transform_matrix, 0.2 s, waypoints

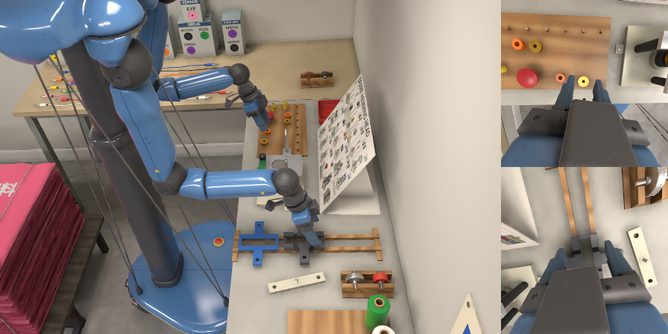R 492 -233 76, 34 0 -94, 0 -100 0, 74. L 331 239 105, 33 -6 -94, -16 -99 1, 38. Base. Camera 453 -1087 1175, -10 71 -69, 99 6 -9
right matrix: 0.941 0.003 0.339 0.492 0.003 -1.000 0.001 -0.233 0.339 0.000 -0.941 0.076; gripper: 0.074
left matrix: 0.929 -0.162 0.332 0.331 -0.151 -0.987 -0.059 0.239 0.337 0.005 -0.941 0.105; gripper: 0.038
base: 0.000 0.000 0.000

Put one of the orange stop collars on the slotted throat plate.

right matrix: 0.941 -0.001 0.338 0.492 -0.002 -1.000 0.002 -0.233 0.338 -0.003 -0.941 0.076
left matrix: 0.921 0.133 0.365 0.332 0.122 -0.991 0.054 0.264 0.369 -0.005 -0.929 0.091
